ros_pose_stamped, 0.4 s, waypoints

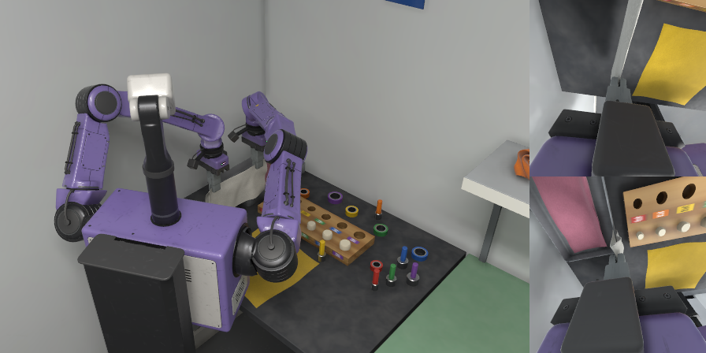R 624 -38 163, -1 0 -100, -48 -88 0, 2. L 466 53 164, 0 1 -100, -48 -88 -1, 2. Base. Camera -810 -491 1159, 79 24 -57, 28 -96 -2
right_pose: {position: {x: 0.6240, y: -0.0381, z: 0.1630}, orientation: {x: 0.968, y: -0.249, z: -0.004, w: 0.001}}
right_gripper: {position: 0.0022}
left_pose: {position: {x: 0.4656, y: 0.0531, z: 0.1639}, orientation: {x: -0.968, y: 0.249, z: 0.002, w: 0.004}}
left_gripper: {position: 0.0023}
base: {forward: 0.0000, left: 0.0000, turn_left: 0.000}

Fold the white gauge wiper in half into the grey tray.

right_pose: {position: {x: 0.6382, y: -0.0624, z: 0.1733}, orientation: {x: 0.968, y: -0.250, z: -0.003, w: 0.002}}
right_gripper: {position: 0.0000}
left_pose: {position: {x: 0.4803, y: 0.0285, z: 0.1740}, orientation: {x: -0.968, y: 0.250, z: 0.001, w: 0.003}}
left_gripper: {position: 0.0002}
